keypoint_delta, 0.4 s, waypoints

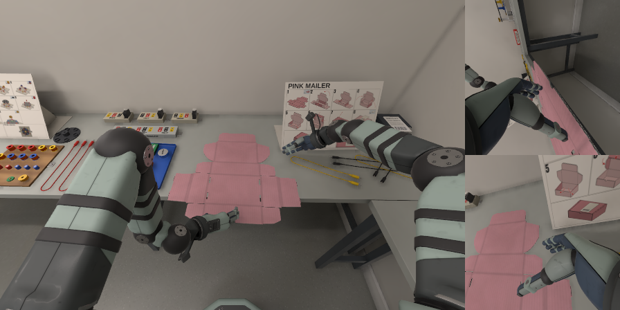R 203 527 513, -84 52 -13, 27 61 74, 81, tips 13 -10 103, 18 89 104, 3 90 105, -11 90 102. L -38 616 289, 3 68 74, -100 3 1, 81, tips 13 10 103, 18 -89 104, 3 -90 105, -11 -90 102. Base. Head 0 47. Camera 1447, 0 73 68, 100 0 0

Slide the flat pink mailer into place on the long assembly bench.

R509521502477443545476466523t500500500i500500500m500500500 L501543500501499502501499500t500500500i500500500m500500500 B500500500
